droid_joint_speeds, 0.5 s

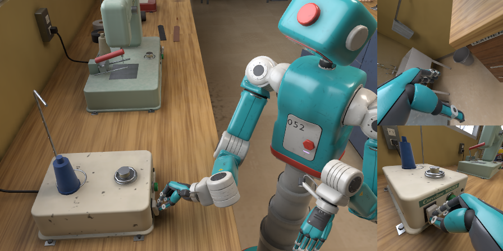R joints 40 0 -29 81 -47 -108 134, 432 -160 52, 70 -31 -64, -36 -93 5, 0, tips 10 24 82, 11 32 81, 4 29 49, -6 27 44, -14 26 40. L joints 9 19 -13 144 9 -108 24, 282 131 31, 0 0 -100, -100 0 0, 63, tips 10 8 81, 14 -69 82, 3 -70 83, -8 -70 80, -19 -69 68. Torso joints 383. Camera 740 209 650, -59 -53 -61, -67 75 -1

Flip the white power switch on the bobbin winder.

[-0.30, 0.09, -0.07, 0.55, -0.11, -0.22, -0.14, 0.98, 0.000, 0.000, 0.000, -0.002, 0.010, 0.001, 0.000, 0.000, 0.000, 0.000, 0.000, 0.000, 0.000, 0.000, 0.000, -0.01, 0.00, 0.00, 0.01, 0.00, 0.00, 0.00, 0.00, 0.000, 0.000, 0.000, 0.000, 0.000, 0.000, 0.000, 0.000, 0.000, 0.000, 0.000, 0.000, 0.000, 0.000, 0.000, 0.000]
